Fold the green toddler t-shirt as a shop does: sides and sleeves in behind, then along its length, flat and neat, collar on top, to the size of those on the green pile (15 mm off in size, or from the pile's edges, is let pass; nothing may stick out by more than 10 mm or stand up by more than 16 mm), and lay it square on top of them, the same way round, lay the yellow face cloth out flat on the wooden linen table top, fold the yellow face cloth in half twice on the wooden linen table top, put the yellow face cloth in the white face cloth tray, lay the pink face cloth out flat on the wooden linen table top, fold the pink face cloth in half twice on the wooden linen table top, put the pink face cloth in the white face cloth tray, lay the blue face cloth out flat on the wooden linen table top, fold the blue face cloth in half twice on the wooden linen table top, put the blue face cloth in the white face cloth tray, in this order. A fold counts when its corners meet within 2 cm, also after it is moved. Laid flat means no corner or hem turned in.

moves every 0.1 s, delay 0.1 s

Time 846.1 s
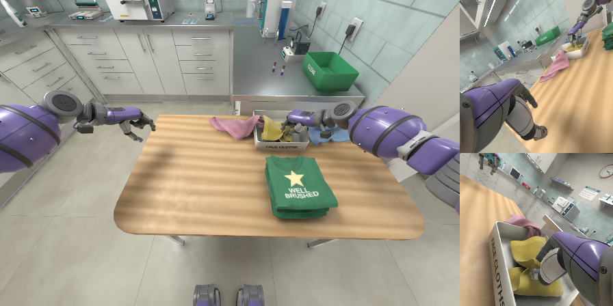C551 R555614370483597518431475568000t515538623i517559625m507545563r490543556e595553278 L416599353518598508437517424028t515483625i515424626m506457574r490460566e380552261 E500552

R499497502
R497492503
R495488504501499501500
R495486505
R494486506501499502500
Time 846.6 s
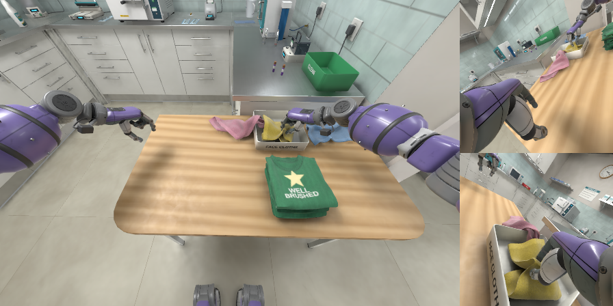C551 R554612371482597518431475568000t515538623i517559625m507545563r490543556e594552279 L416599353518598508437517424028t515483625i515424626m506457574r490460566e380552261 E500552

R493484507501500502500
R492483506502499502500
R492481506502499502500
R491482506502499502500
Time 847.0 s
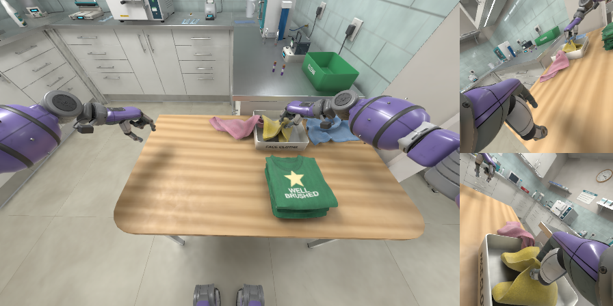C551 R551604374479596520431471566000t515538623i517559625m507545563r490543556e594550280 L416599353518598508437517424028t515483625i515424626m506457574r490460566e380552261 E500552

R490481507502499502500
R489480507502499502500e498490506
R488479506502499502500
R487479505502498503500
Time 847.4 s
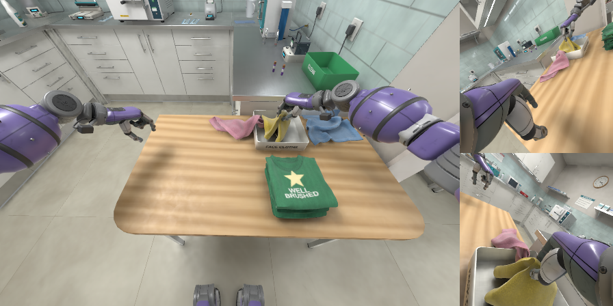C551 R547597377477595522431468565000t515538623i516559625m507545563r490543556e593548282 L416599353518598508437517424028t515483625i515424626m506457574r490460566e380552261 E500552

R487479505503497504500
R487477506504496504500
R486476505504495504500
R485476505503495505500
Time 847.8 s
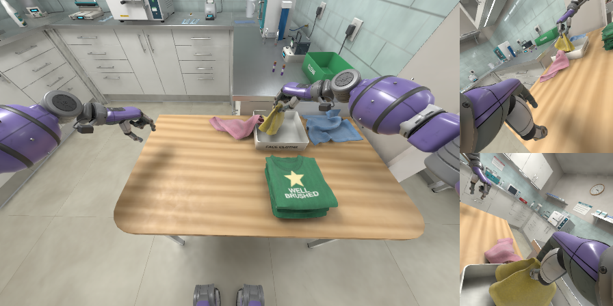C551 R542589379472593525430462561000t515538623i516559625m507545563r490543556e592546284 L416599353518598508437517424028t515483625i515424626m506457574r490460566e380552261 E500552

R485478505503496505500
R485481504504496505500
R485485504504496504500
R485492504503495504500
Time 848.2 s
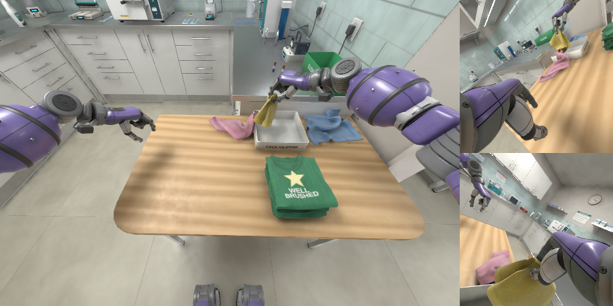C551 R535579381464589527429455554000t515538623i516559625m507545563r490543556e589545286 L416599353518598508437517424028t515483625i515424626m506457574r490460566e380552261 E500552

R484496503503495504500
R484501502503496504500
R484503501502496503500
R485506500502496503500
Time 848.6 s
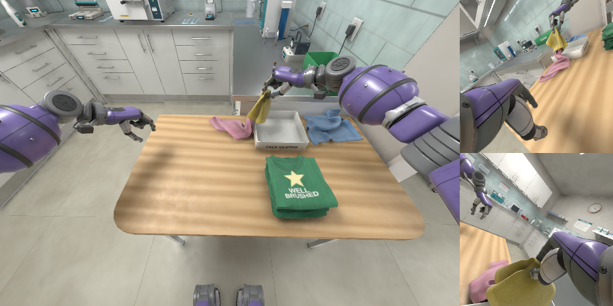C551 R528577383457586528428449547000t516539623i516559625m507545563r490543556e584548289 L416599353518598508437517424028t515483625i515424626m506457574r490460566e380552261 E500552

R486506500502496503500
R487508499501497502500e492504503
R489506499501497502500
R493504499
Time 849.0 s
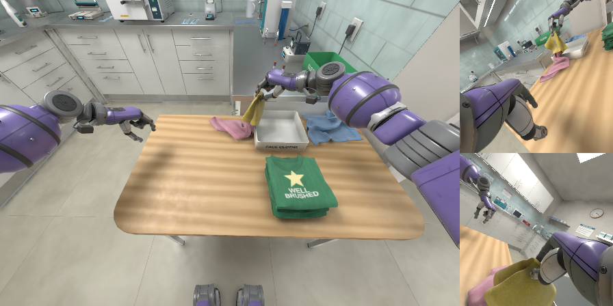C551 R523580382453584528428445543000t516539623i516559625m507545563r490543556e581550290 L416599353518598508437517424028t515483625i515424626m506457574r490460566e380552261 E500552

hold
hold
hold
hold
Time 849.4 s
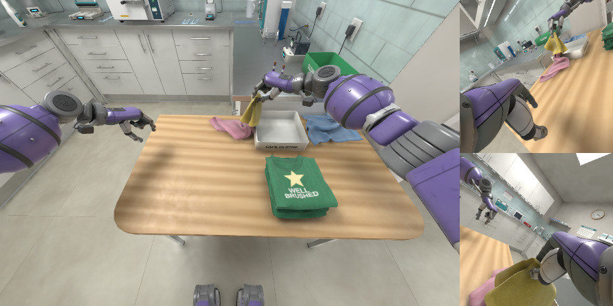C551 R521581382452583527428444542000t516539623i516559625m507545563r490543556e580551291 L416599353518598508437517424028t515483625i515424626m506457574r490460566e380552261 E500552

hold
hold
R501504500
R503507500
R504510500
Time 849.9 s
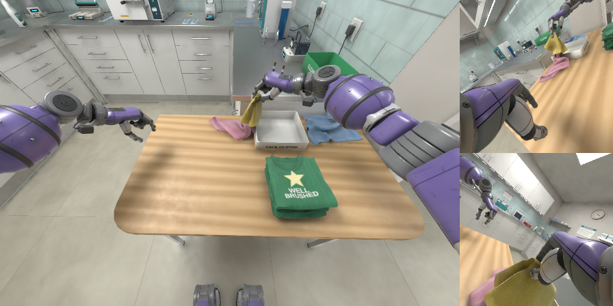C551 R521582382452583527428445542000t516539623i516559625m507545563r490543556e579552290 L416599353518598508437517424028t515483625i515424626m506457574r490460566e380552261 E500552

R504510500
R505512499501500500500
R506513498
R508513498
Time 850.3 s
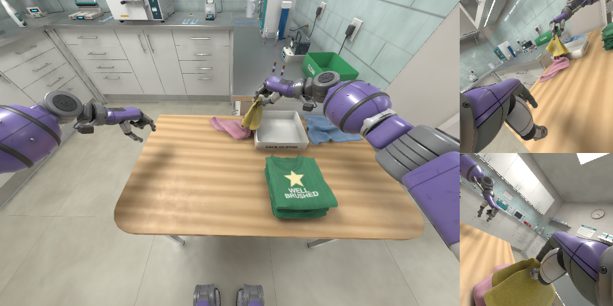C551 R523585382452583528428444541000t516539623i516559625m507545563r490543556e579553290 L416599353518598508437517424028t515483625i515424626m506457574r490460566e380552261 E500552

R508513499
R509513498499501499500
R510513498499502498500
R513511498499503498500
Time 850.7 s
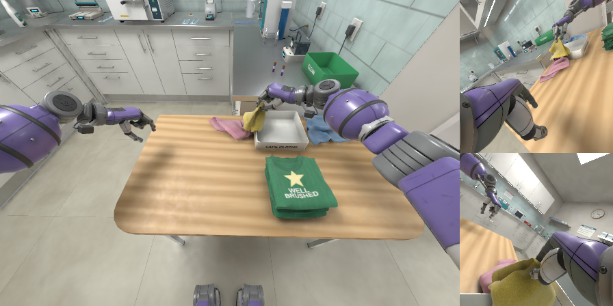C551 R526591381452583528428445542000t516539623i516559625m507545563r490543556e579556289 L416599353518598508437517424028t515483625i515424626m506457574r490460566e380552261 E500552

R515512497499503498500
R517513496498503497500
R516512496498502497500
R516511496498502498500
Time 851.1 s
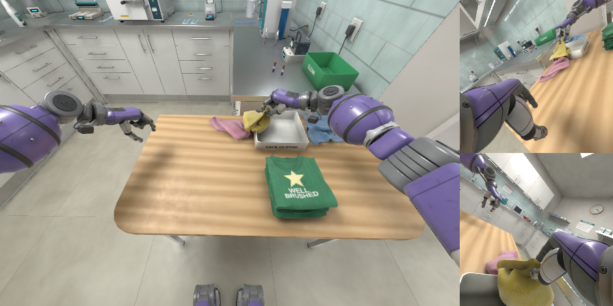C551 R532596380456585528428448546000t516539623i516559625m507545563r490543556e582557287 L416599353518598508437517424028t515483625i515424626m506457574r490460566e380552261 E500552

R517512496498503498500e508499495
R517512496498503497500e509498495
R516511497498503497500
R514511497498503496500
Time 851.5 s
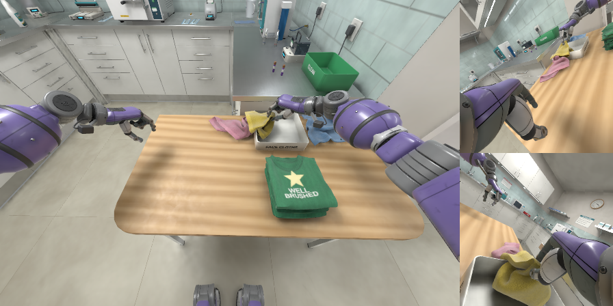C551 R539601379460588527428452550000t516538623i516559625m507545563r490543556e585557285 L416599353518598508437517424028t515483625i515424626m506457574r490460566e380552261 E500552

R513511497497503495500
R513512496496503495500
R513511496496503496500
R512510496496503495500
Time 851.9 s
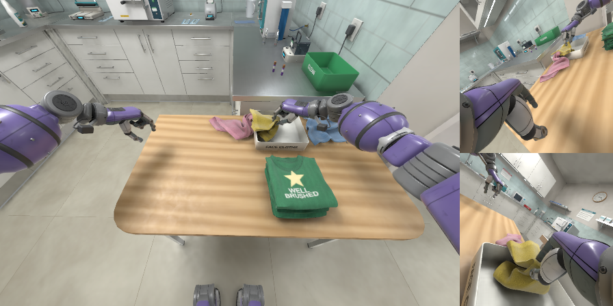C551 R546606377468591524427459555000t515538623i516559625m507545563r490543556e587557283 L416599353518598508437517424028t515483625i515424626m506457574r490460566e380552261 E500552

R511510497496503495500
R510509497497503496500
R511509497497503496500
R510508497497503496500
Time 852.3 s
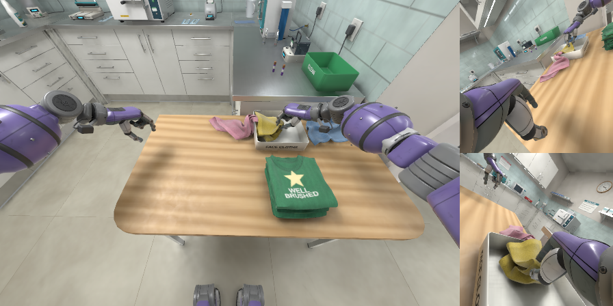C551 R550610376473594521427466560000t515538623i517559625m507545563r490543556e588556282 L416599353518598508437517424028t515483625i515424626m506457574r490460566e380552261 E500552

R508507497497503496500
R507507497498502497500
R507506497498502497500
R507506498498502497500
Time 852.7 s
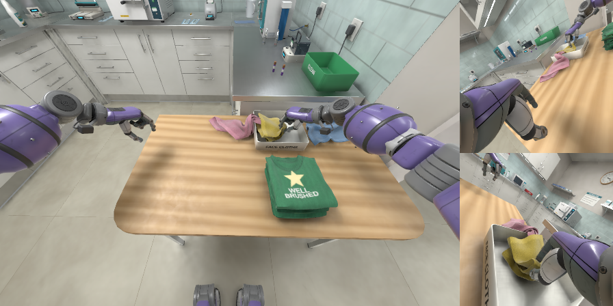C551 R554613374479596518428472564000t515538624i517558625m507545563r490543556e590555281 L416599353518598508437517424028t515483625i515424626m506457574r490460566e380552261 E500552

R505504499498502498500
R503503499
hold
hold
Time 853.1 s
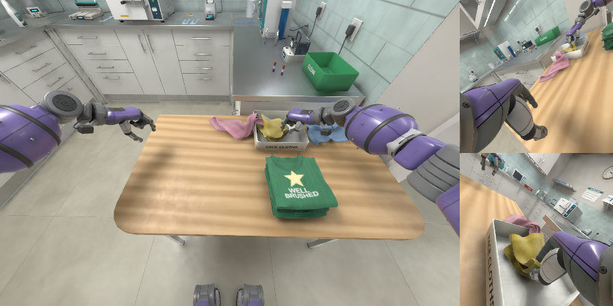C551 R556615373482597517429475566000t515538624i517558625m507545563r490543556e590555281 L416599353518598508437517424028t515483625i515424626m506457574r490460566e380552261 E500552

hold
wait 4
R500502500497500497500
R500503500494500494500
R499503501493500492500
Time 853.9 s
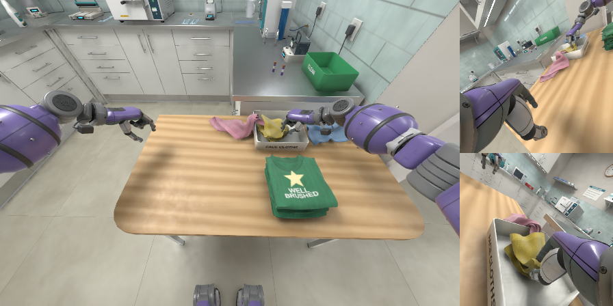C551 R556616373485598513428480567000t515538624i517558624m507545563r490543556e589554283 L416599353518598508437517424028t515483625i515424626m506457574r490460566e380552261 E500552

R500504500494500492500
R499503501495499494500
R499502501
R498500502499500498500t501513496i501487496m500500502r500499502
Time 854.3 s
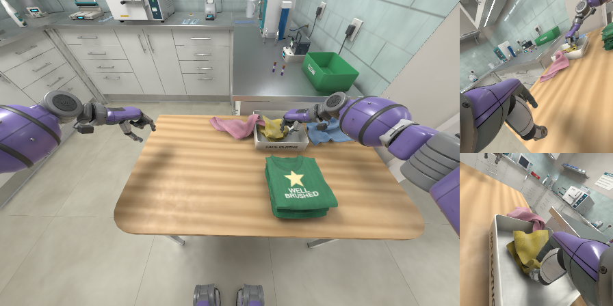C551 R556617373493600506427491567000t515537624i517558624m507545563r490543556e586551286 L416599353518598508437517424028t515483625i515424626m506457574r490460566e380552261 E500552

R497501502499500499500t501502499i500497499m500499506r500497506
R497500503499500499500t500495500i499504501m500497508r500498506
R497501502499500499500i499504501m500499508r500498507
R498501502499500498500t501493500i499507501r500499505
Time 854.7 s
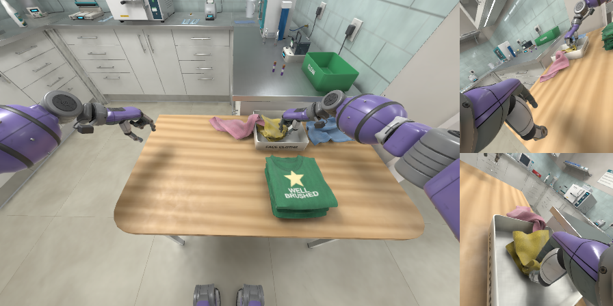C551 R555617374495600505427493568004t514532624i516561625m507543571r490541562e585551287 L416599353518598508437517424028t515483625i515424626m506457574r490460566e380552261 E500552

R497501502m499501503
R497500503499500499500t501493500i499509500m499500502
R498500503498500499500t500498500i499506500
R498500502t500496500i500509499m500500501
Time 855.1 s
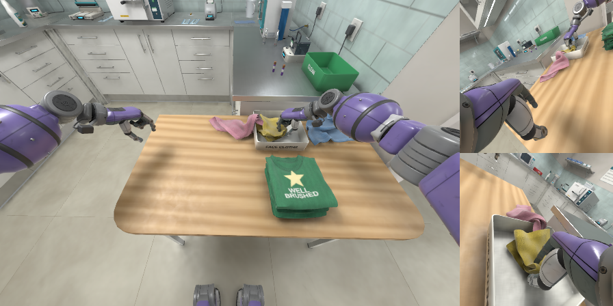C551 R554617375496600504426495568014t515526624i515567625m506544574r490540566e583551288 L416599353518598508437517424028t515483625i515424626m506457574r490460566e380552261 E500552

R498500502499500498500
R500498499499500498500t500496500i500508499
R503494497498500498500t500495500i500507500e505491500
R505492496498500498500i500506500e507490499
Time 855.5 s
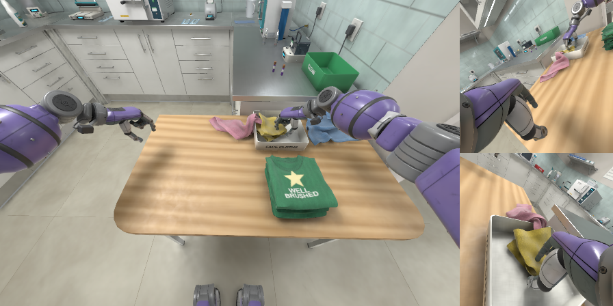C551 R554617375499600502426498568022t515523624i515576624m506544574r490540566e582550290 L416599353518598508437517424028t515483625i515424626m506457574r490460566e380552261 E500552

R504490497t500496500i500500501e507491499
R503486498500500500500i500497501
R502481499501500501500t500498500
R501477499502500502500
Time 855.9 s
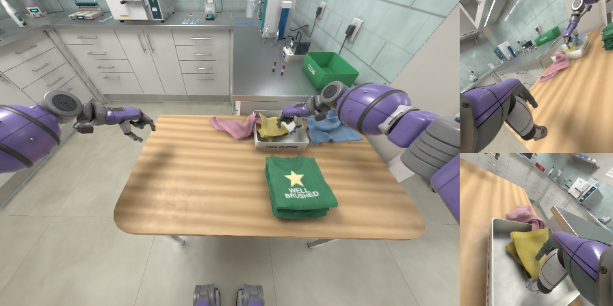C551 R555611374500600501426499568027t515518624i515577625m506544574r490540566e585546289 L416599353518598508437517424028t515483625i515424626m506457574r490460566e380552261 E500552

R500477499502500503500t500498500i500501500
R500477500502500503500i500501500
R500479500502500503500
R500487500
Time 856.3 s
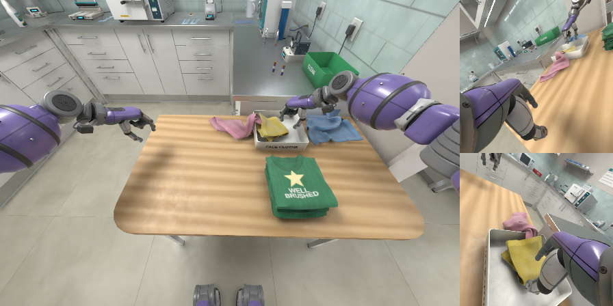C551 R555602374496600504426495567029t515517624i515577625m506544574r490540566e589543287 L416599353518598508437517424028t515483625i515424626m506457574r490460566e380552261 E500552

R500494500
hold
hold
hold
hold
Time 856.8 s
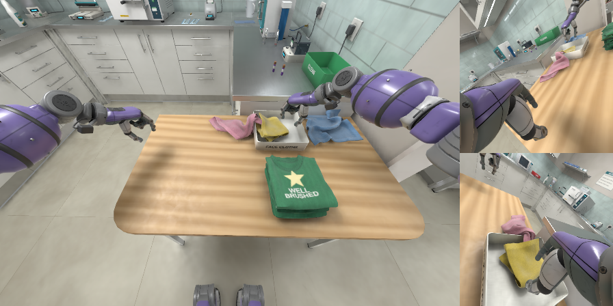C551 R555600374495600505427493568029t515516624i515577625m506544574r490540566e591542286 L416599353518598508437517424028t515483625i515424626m506457574r490460566e380552261 E500552

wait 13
R500500500500501500500 L509500503500497500500
R501500501501502500500 L518500506500493501500
R501501501501503500500 L526500508499491501500
R501501501501503501500 L529499509499489501500
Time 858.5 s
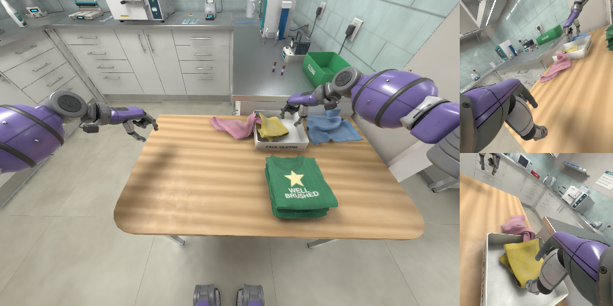C551 R555600374495600505427493568029t515516624i515577625m506544574r490540566e591542286 L420599354517598508440517422028t515483625i515424626m506457574r490460566e381552261 E500552

R501501501501504501500 L532499510499488501500
R501501502501504501500t500501500i500499500 L535500510499487501500
R501502501501504501500 L537499511498486502500
R500503501501504501500 L539500511498484502500
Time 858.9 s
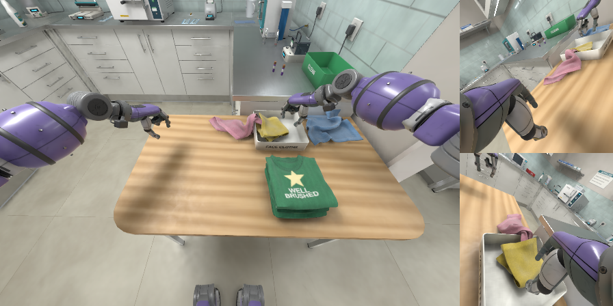C551 R556600374494600507431491572029t515517624i515577625m506544574r490540566e592542285 L432599358514599509453515413028t515483625i515424626m506457574r490460566e384553266 E500552

R500504501502505501500 L540499512499483502500
R500504502502505501500i500499500 L540500512499483501500
R501504501501505501500 L539499512499483501500
R501505501501505502500 L540499512498482502500e534508527
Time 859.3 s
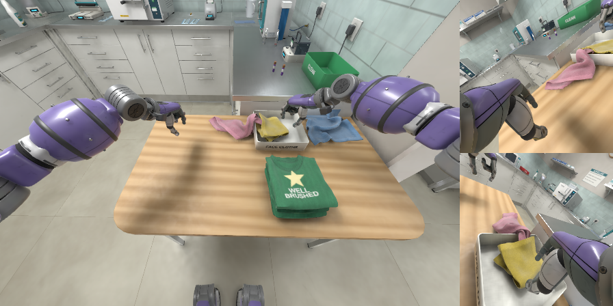C551 R556601375493599509436489576028t515517624i515576625m506544574r490540566e593543284 L448599363510599509474511404028t515483625i515424626m506457574r490460566e393558275 E500552

R501506501502506502500e504498496 L539500511498482502500
R501507501502506501500i500499500 L540499511499481502500
R500506501501505501500 L537500510499481502500
R500508500501505501500 L538500510498482502500
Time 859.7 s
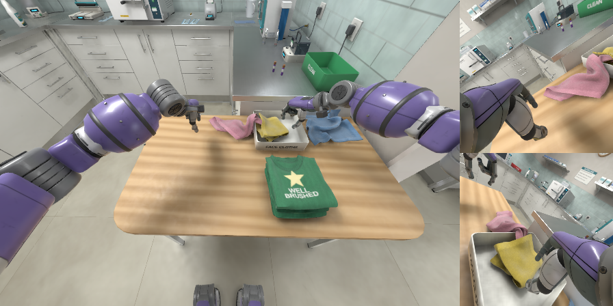C551 R556604376492599512443486581027t515517624i515576626m506544574r490540566e594542283 L464599368505600508499508400028t515483625i515424626m506457574r490460566e408561285 E500552

R500508500502506501500t500501500 L535500509498482502500
R500508500502505501500t500500501 L534500508498482503500i500501500
R500509500501503501500t500501500 L533499508499482503500
R501511500500502501500 L532501508499483502500
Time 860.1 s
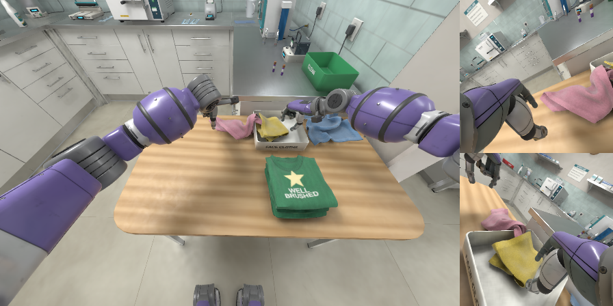C551 R556607376492599515449483584027t515518624i515575626m506544574r490540566e595543282 L478599371501600506524506403028t515483625i515424626m506457574r490460566e428562294 E500552

R500513500500501500500 L531507508499484501500
R500514500 L530515507500485500500
R500514500 L526522505500486500500e546492502
R500513500 L523528504500487500500e544488500
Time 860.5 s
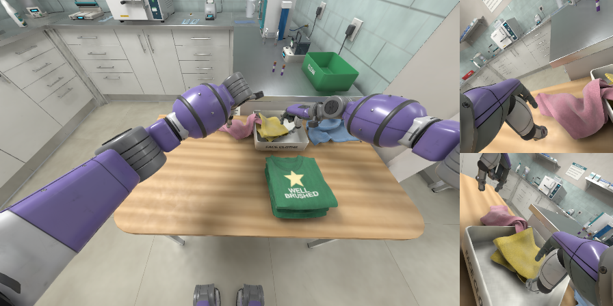C551 R556613376492599515450483585026t515518624i515575626m506544574r490540566e593547282 L492602375498600504548505412027t515483625i515424626m506457574r490460566e453558297 E500552

R500511500 L514529503501489500500e536489499
R500511500 L507528502501491500500e528494497
R500509500 L501525501e519498496
R499508500 L500522500e513500496
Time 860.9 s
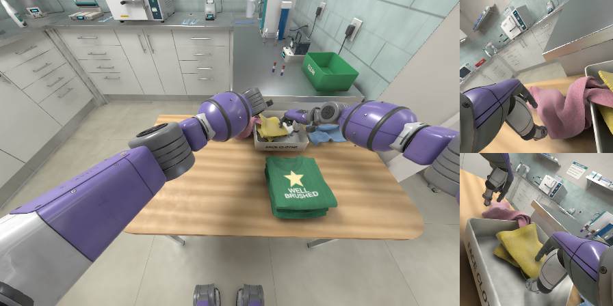C551 R556617376492599515450483585026t515518624i515575626m506544574r490540566e592549282 L498614376497600504561505421027t515483625i515425626m506457574r490460566e466555296 E500552

L499514500e507500498
Le502501499
hold
L500500500
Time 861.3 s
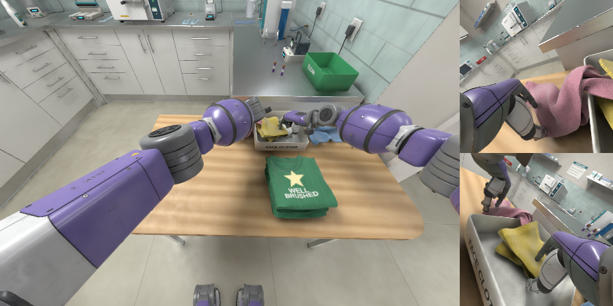C551 R556619376492599515450483585026t515518624i515575625m506544574r490540566e592550282 L498619376497600504561505421027t515483625i515425626m506457574r490460566e468555296 E500552

Ri499500500
hold
L500501500
L500502500
L500503500
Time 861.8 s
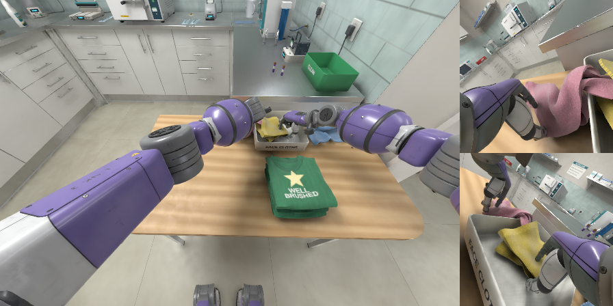C551 R556619376492599515450483585026t515518624i515575625m506544574r490540566e592550282 L498619376497600504561505421027t515483625i515425626m506457574r490460566e468556296 E500552

L500503500
L500503500
hold
L500502500
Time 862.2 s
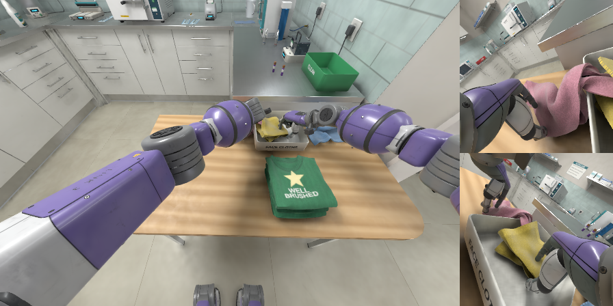C551 R556619376492599515450483585026t515518624i515575625m506544574r490540566e592550282 L498620376497600504560505421027t515483625i515424626m506457574r490460566e469556295 E500552

L499502500t500499500
L499502500i499499500
R500501500i500500499 L499502500i500501500
L499503501t500495499i500505499m500500499
Ri501500500 Lt500490498i501510498m500500497r500500497
